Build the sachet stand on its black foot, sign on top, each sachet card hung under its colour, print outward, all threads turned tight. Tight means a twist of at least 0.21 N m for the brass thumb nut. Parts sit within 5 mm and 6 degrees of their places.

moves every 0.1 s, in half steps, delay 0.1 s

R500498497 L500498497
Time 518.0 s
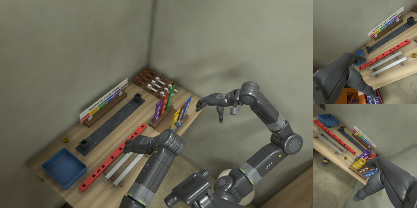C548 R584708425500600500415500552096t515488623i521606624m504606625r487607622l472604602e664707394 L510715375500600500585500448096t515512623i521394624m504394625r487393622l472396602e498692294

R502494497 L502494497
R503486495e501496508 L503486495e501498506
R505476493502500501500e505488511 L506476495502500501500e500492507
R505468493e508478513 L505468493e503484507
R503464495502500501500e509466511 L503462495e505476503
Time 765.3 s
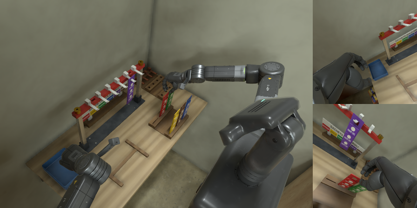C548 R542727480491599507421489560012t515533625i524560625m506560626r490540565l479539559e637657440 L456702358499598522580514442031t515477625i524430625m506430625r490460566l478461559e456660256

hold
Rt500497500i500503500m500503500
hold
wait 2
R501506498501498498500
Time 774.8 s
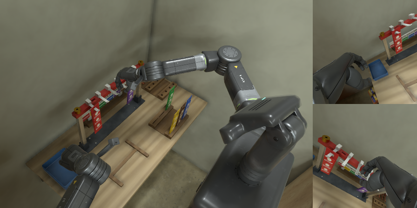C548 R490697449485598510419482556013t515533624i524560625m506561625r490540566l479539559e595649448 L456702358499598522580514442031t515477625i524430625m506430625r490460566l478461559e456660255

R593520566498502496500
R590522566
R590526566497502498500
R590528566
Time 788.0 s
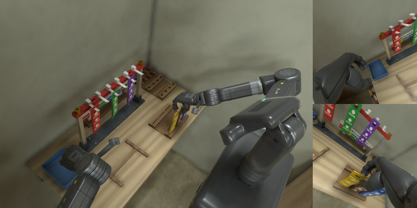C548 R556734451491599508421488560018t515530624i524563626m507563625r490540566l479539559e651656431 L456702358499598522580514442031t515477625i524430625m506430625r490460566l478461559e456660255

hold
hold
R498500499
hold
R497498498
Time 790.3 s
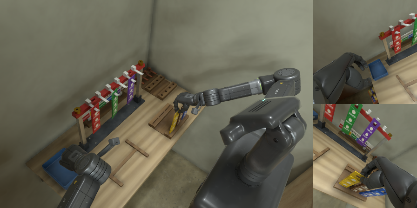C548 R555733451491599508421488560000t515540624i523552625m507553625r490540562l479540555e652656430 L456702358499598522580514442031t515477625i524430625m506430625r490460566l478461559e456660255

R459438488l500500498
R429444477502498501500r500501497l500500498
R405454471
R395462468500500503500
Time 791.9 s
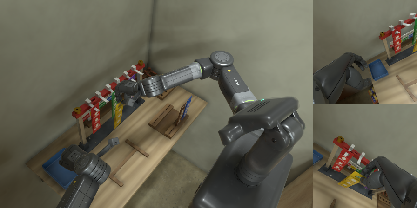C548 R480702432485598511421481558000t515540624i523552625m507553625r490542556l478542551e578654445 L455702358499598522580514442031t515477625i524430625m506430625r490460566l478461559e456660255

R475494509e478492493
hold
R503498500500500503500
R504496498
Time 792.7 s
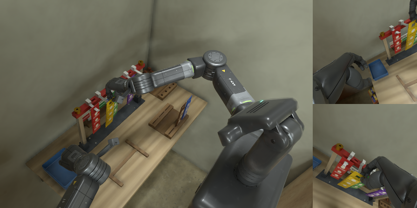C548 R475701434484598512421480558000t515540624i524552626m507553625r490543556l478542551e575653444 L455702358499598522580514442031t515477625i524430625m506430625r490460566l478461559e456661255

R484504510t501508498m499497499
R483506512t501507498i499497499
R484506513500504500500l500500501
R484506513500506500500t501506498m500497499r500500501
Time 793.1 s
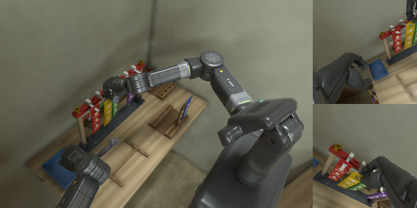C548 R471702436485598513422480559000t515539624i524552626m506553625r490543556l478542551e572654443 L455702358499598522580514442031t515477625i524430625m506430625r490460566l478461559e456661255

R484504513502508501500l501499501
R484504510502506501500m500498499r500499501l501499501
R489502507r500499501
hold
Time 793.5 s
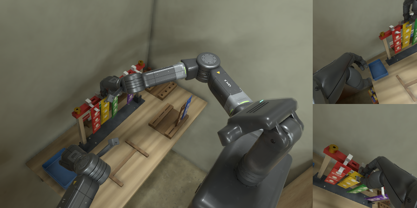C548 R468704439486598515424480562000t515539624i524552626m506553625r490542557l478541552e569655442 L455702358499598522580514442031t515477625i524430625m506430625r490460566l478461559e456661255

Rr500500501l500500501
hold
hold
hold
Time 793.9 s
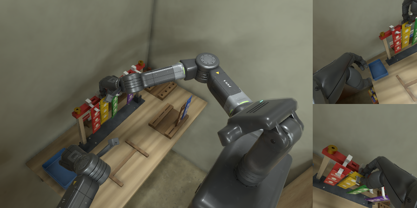C548 R467704439486598515424480562000t515539624i524552626m506553625r490542558l478541553e569655442 L456702358499598522580514442031t515477625i524430625m506430625r490460566l478461559e456661255

hold
R504496501
hold
hold
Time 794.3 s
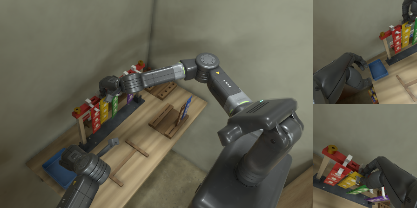C548 R468704439486598515424480562000t515539624i524552626m506553625r490542558l478541553e569655442 L455702358499598522580514442031t515477625i524430625m506430625r490460566l478461559e456661255

hold
hold
Rt500503499i500498499m500499499
Rt501500500i500499500m500499500
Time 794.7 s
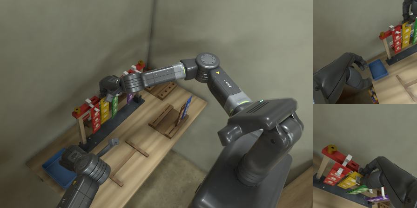C548 R468704439486598515424480562000t515539624i524552626m506553625r490542558l478541553e569655442 L455702358499598522580514442031t515477625i524430625m506430625r490460566l478461559e456661255

Rt500499500i500501500m500501500
Rt500498500i500502500m500502500
Rt500498500i500503500m500503500
Rt500497500i500504500m500503500
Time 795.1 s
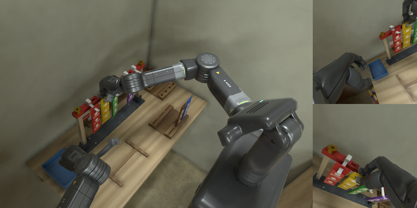C548 R468704439486598515424480562003t515537624i524553626m506555625r490542558l478541553e569655442 L455702358499598522580514442031t515477625i524430625m506430625r490460566l478461559e456661255

Rt500496500i500507500m500505500r500500502l500499502
Rt500497500l501498503
Rr500497504l500499502
Rr500498504l500500502
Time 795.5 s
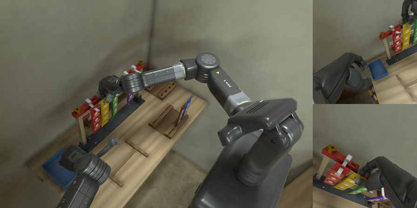C548 R468704439486598515424480562012t515533624i524560626m506560625r490541561l478539555e569655442 L455702358499598522580514442031t515477625i524430625m506430625r490460566l478461559e456661255

R504486498l500500502
R504464498r500500502
R519456505r500500502l501500502
R550468514498500499500r500500502e545480517
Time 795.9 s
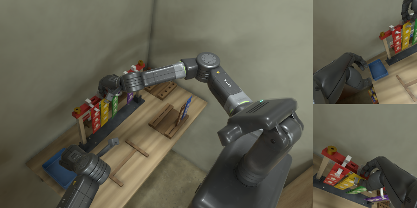C548 R468699439486598515424479562013t515533624i524561626m506560625r490540564l478539557e570653442 L455702358499598522580514442031t515477625i524430625m506430625r490460566l478461559e456661255

R581492523l501500502e576490527
R599510527496500499500e593502527
R607526529497498498500e601512524
R609530530497498498500e606514517
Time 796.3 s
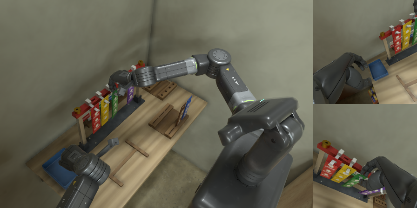C548 R484699443486598513424481562013t515533624i524561626m506560625r490540566l479539559e588653447 L456702358499598522580514442031t515477625i524430625m506430625r490460566l478461559e456660255

R605530529e607512510
R606530527497498498500
R604528526497498498500
R606528527
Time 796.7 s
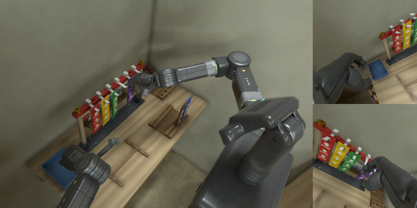C548 R506705449487599511423483562013t515533624i524561626m506560625r490540566l479539559e611655448 L456702358499598522580514442031t515477625i524430625m506430625r490460566l478461559e456660255

R606528527497498498500
R606528527
R606530527
R606530527497500498500
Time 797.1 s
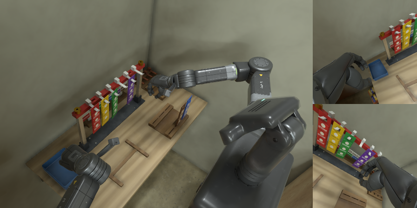C548 R527712454488599510422485561013t515533624i524561626m506560625r490540566l479539559e633656441 L456702358499598522580514442031t515477625i524430625m506430625r490460566l478461559e456660255

R604528526497498498500
R605528529498498496500
R606530527
R603530528497498498500e577496444
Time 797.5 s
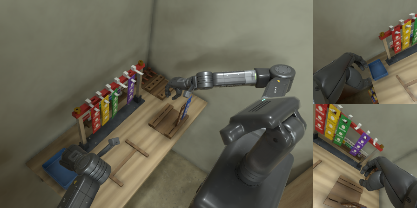C548 R549718460490599508422487561013t515533624i524561626m506560625r490540566l479539559e652655431 L456702358499598522580514442031t515477625i524430625m506430625r490460566l478461559e456660255

R587534522
R559544516
R531540506
hold
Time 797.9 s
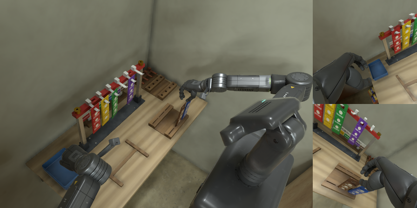C548 R565726463490599506421488560013t515533624i524561626m506560625r490540566l479539559e659654424 L456702358499598522580514442031t515477625i524430625m506430625r490460566l478461559e456660255

R500504500
hold
hold
hold
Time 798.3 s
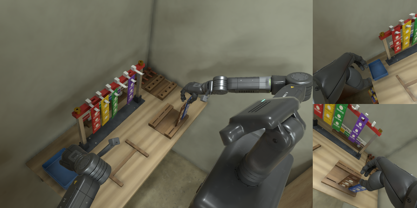C548 R566728464490599506421488560013t515533624i524561626m506560625r490540566l479539559e659654424 L456702358499598522580514442031t515477625i524430625m506430625r490460566l478461559e456660255

hold
R496498499
R494498498
hold
hold
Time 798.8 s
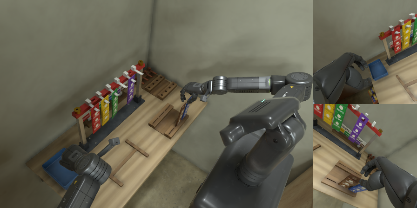C548 R565728464490599506421488560013t515533624i524561626m506560625r490540566l479539559e659654424 L456702358499598522580514442031t515477625i524430625m506430625r490460566l478461559e456660255

hold
Rt500497500i500502500m500503500
hold
Rt500498500
hold
R498504499
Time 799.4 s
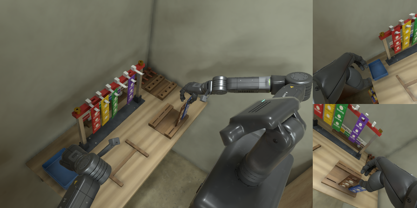C548 R565728464490599506421488560018t515530624i524563626m506563625r490540566l479539559e659654424 L456702358499598522580514442031t515477625i524430625m506430625r490460566l478461559e456660255

R499516502503498500500
R499524502
R500528500
R498522499
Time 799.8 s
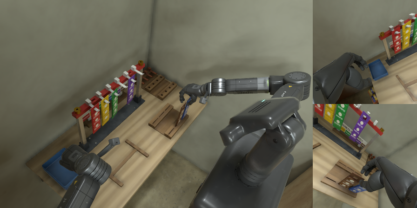C548 R565732464490599507420488559018t515530624i524563626m506563625r490540566l479539559e658655425 L456702358499598522580514442031t515477625i524430625m506430625r490460566l478461559e456660255

hold
R498500499
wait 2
Rt500506500i500493500m500495500
hold
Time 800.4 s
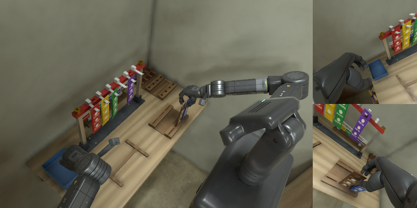C548 R565734464490599508420488559018t515530624i524563626m506563625r490540566l479539559e657655426 L456702358499598522580514442031t515477625i524430625m506430625r490460566l478461559e456660255

Rt500506500i499493499m500495500
Rt500505500i499493499m500495500
Rt500505500i500494500m500495500
Rt500505500m500495500
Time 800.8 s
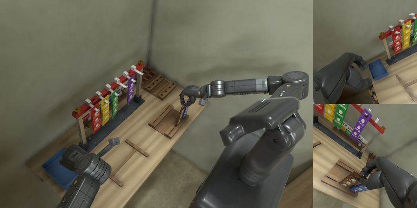C548 R565734464490599508420488559003t515538625i524554626m506557625r490540566l479539559e657655426 L456702358499598522580514442031t515477625i524430625m506430625r490460566l478461559e456660255

Rt500500499i500500499m500495500
Rt500506498i498496498m500498499
R498486499t501512495i498494497m499497497r500500497l500500498
R498464499t502516494i498492497m499496496
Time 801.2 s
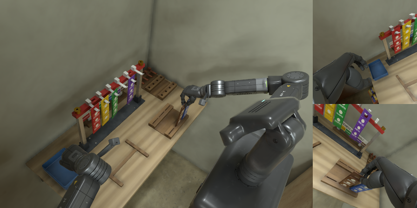C548 R565734464490599507420488559000t515538624i524552626m507553626r490540566l479539559e657655426 L456702358499598522580514442031t515477625i524430625m506430625r490460566l478461559e456660255

R488444503r500500497l501500497
R467434510502500501500i498492497r500500497
R439434516t501513496r500500497l501501498
R416442523502498504500m500494498r500500497l500500498
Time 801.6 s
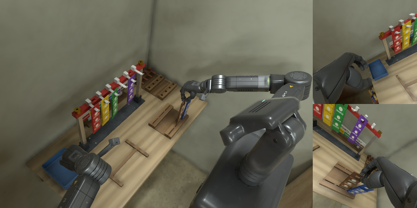C548 R561723465490599508421487559000t515540624i524552626m506554624r490540562l479539556e656655427 L456702358499598522580514442031t515477625i524430625m506430625r490460566l478461559e456660255

R404450529502498504500
R401452532503500502500t502513495i498492497r500501497l500500498
R398450532505500504500
R400450530503500505500e417498544
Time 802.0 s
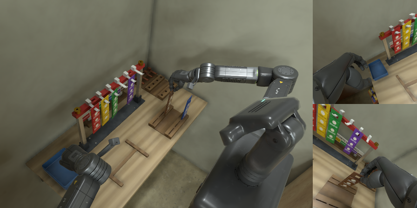C548 R542713472488599509420485558000t515540624i524552626m506554625r490540559l479540554e641656437 L456702358499598522580514442031t515477625i524430625m506430625r490460566l478461559e456660255

R401450529503500505500r500501498l500501498e415492540
R404450529503500505500e412488535
R408460529
R424470532503500502500r499501499l500501499
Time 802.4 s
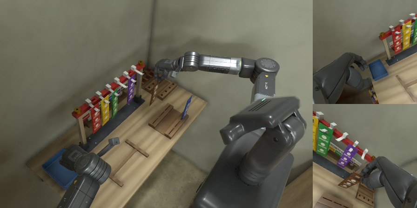C548 R522703479484598511421481558000t515540624i524552626m506554625r490541557l478541552e624655445 L456702358499598522580514442031t515477625i524430625m506430625r490460566l478461559e456660255

R449484523
R476492511
hold
hold
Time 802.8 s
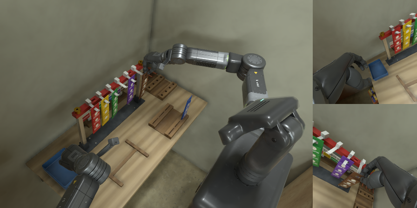C548 R513701484484598512421480558000t515540624i524552626m506554625r490542556l478542551e617654447 L455702358499598522580514442031t515477625i524430625m506430625r490460566l478461559e456660255

hold
hold
hold
R502498497
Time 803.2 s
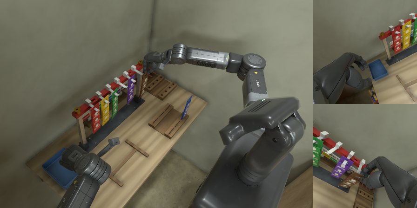C548 R513701484484598512421480558000t515540624i524552626m506554625r490542556l478542551e617654447 L456702358499598522580514442031t515477625i524430625m506430625r490460566l478461559e456660255

hold
hold
hold
R496496502499510502500t502512496i498493497m499495497r500501500
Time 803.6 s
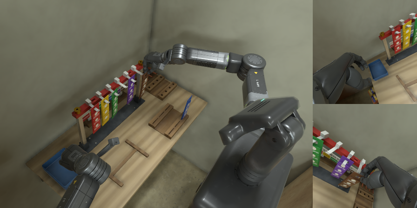C548 R513701484484598512421480558000t515540624i524552626m506554625r490542556l478542551e617654447 L456702358499598522580514442031t515477625i524430625m506430625r490460566l478461559e456660255

R487496507496518502500t502510497i498494498m499496498
R480498510t502508497m500497498
R479502511500506500500i499495498
R480504512502504501500t502507498m500498499
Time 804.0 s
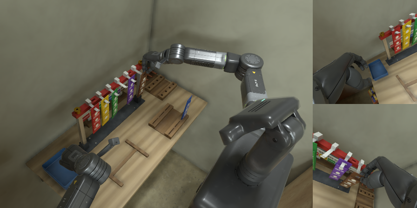C548 R510701485484598511426481564000t515539624i523552626m506554625r490543556l478542551e613655447 L456702358499598522580514442031t515477625i524430625m506430625r490460566l478461559e456660255

R481506511502506501500i499496498
R481506511500506500500t501506498r500500501l501500501
R481504511500506500500
R488502506i499496499m500498499
